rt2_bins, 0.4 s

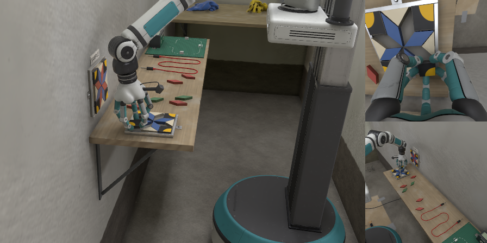R 568 433 38, -13 -10 -99, 81 56 -16, 41, tips 0 -24 147, 25 -10 146, 18 24 147, -18 26 148, -24 -9 147. Base. Camera 238 1623 645, 13 -89 -44, -99 -16 4

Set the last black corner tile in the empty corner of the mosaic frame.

0 128 128 124 128 128 128 212 128 128 128 128 128 128 128 128 128 128 128 128 128 128 128 128 128 128
